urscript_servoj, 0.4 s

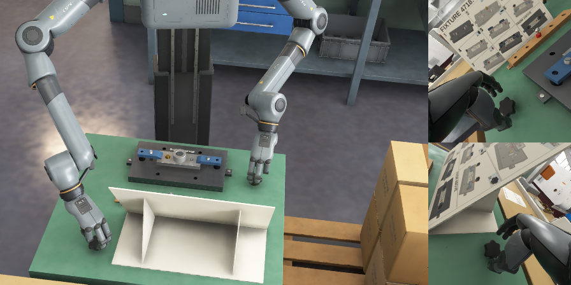R joints 40 58 -76 77 85 -17 -16, 585 -295 55, -1 0 -100, 80 60 -1, 57, tips 17 10 124, 27 83 125, 6 84 125, -13 40 66. L joints -20 44 -41 113 -6 -37 41, 366 193 53, 0 0 -100, -95 30 0, 58, tips 16 -9 124, 27 -84 125, 6 -84 124, -13 -41 67. Torso joints 862. Base. Camera 1655 -152 1350, -74 12 -67, 12 99 5
servoj([0.7020, 1.0055, -1.3240, 1.3457, 1.4824, -0.3024, -0.2709]) # right
rq_move(103) # right
set_thumb([0.017, 0.010, 0.124]) # right
set_index([0.027, 0.083, 0.125]) # right
set_middle([0.006, 0.084, 0.125]) # right
set_ring([-0.013, 0.040, 0.066]) # right
servoj([-0.3449, 0.7726, -0.7085, 1.9765, -0.1119, -0.6434, 0.7179]) # left
rq_move(100) # left
set_thumb([0.016, -0.009, 0.124]) # left
set_index([0.027, -0.084, 0.125]) # left
set_middle([0.006, -0.084, 0.124]) # left
set_ring([-0.013, -0.041, 0.067]) # left
set_torso([0.862])
set_base([0.000, 0.000, 0.0000])

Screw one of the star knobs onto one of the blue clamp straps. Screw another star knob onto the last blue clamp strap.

servoj([0.6977, 0.9942, -1.3259, 1.3328, 1.4764, -0.2918, -0.2732]) # right
rq_move(102) # right
set_index([0.027, 0.084, 0.125]) # right
servoj([-0.3413, 0.7703, -0.7104, 1.9660, -0.1088, -0.6361, 0.7158]) # left
set_thumb([0.017, -0.009, 0.124]) # left
set_base([0.000, 0.000, -0.0003])
